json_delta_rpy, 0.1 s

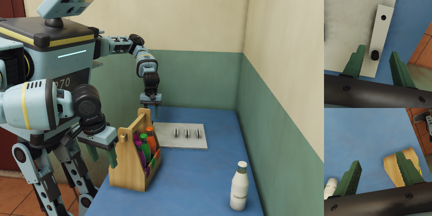R 462 -308 252, 2 25 -97, -100 10 0, 60. L 292 385 109, 0 0 -100, -95 -32 0, 42. Base. Camera 902 -921 697, -36 86 -35, 92 39 1

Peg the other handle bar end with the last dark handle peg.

{"left": {"position": {"x": -2.6, "y": 6.2, "z": -5.6}, "rotation": {"roll": -0.1, "pitch": 0.0, "yaw": 0.2}}}
